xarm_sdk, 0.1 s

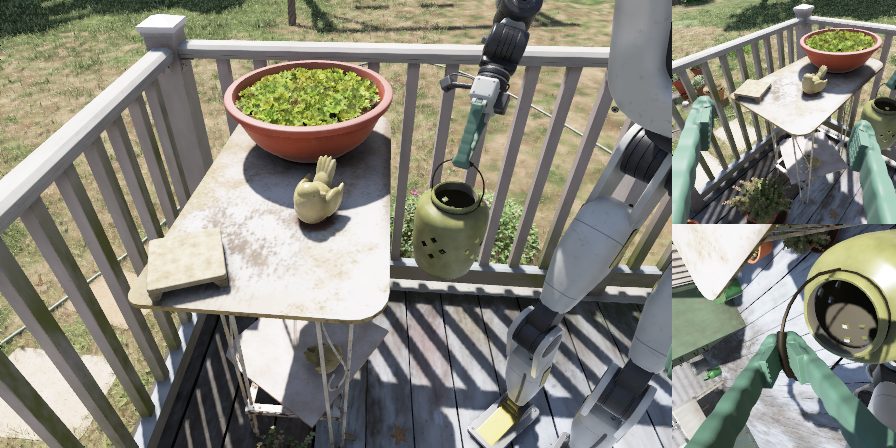R 127 -339 889, 66 23 -72, -68 -24 -70, 0. L 517 122 1155, -2 -97 -24, -97 8 -24, 124. Camera 819 101 1386, -48 -59 -64, -77 64 -2
right.set_servo_cartesian([127.2, -338.5, 889.4, -135.9, -0.1, -70.8])
right.set_gripper_position(0)
left.set_servo_cartesian([516.5, 121.8, 1154.9, -135.0, -70.4, -138.1])
left.set_gripper_position(850)

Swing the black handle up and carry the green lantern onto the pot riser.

right.set_servo_cartesian([139.3, -318.8, 893.3, -135.4, -0.3, -68.8])
left.set_servo_cartesian([516.3, 122.2, 1155.6, -134.8, -70.4, -138.2])
